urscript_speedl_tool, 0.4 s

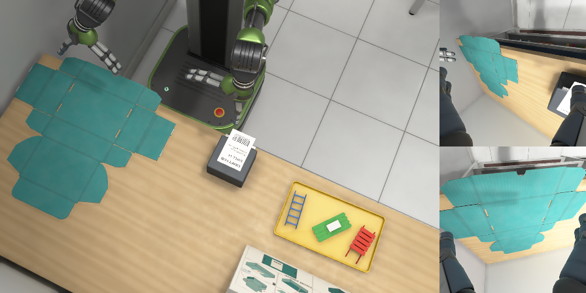R -375 1372 734, 0 92 -40, 92 -15 -36, 126, tips 0 -102 127, 12 102 129, -12 102 129. L 1 1336 601, -62 78 3, 67 55 -50, 126, tips 0 102 128, 12 -101 129, -12 -101 129. Base. Camera 1489, 2 95 32, 100 -2 0

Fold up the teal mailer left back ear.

speedl(in_tool([-0.101, 0.043, 0.180, 0.23, 0.39, 0.02]), a=5) # right
rq_move(0) # right
set_thumb([0.000, 0.007, 0.004]) # right
set_index([0.000, -0.007, 0.004]) # right
set_middle([0.000, -0.007, 0.004]) # right
speedl(in_tool([-0.153, 0.002, 0.032, 0.43, 0.10, -0.12]), a=5) # left
rq_move(0) # left
set_thumb([0.000, -0.030, 0.022]) # left
set_index([0.000, 0.031, 0.021]) # left
set_middle([0.000, 0.031, 0.021]) # left
set_base([0.000, 0.000, 0.000])
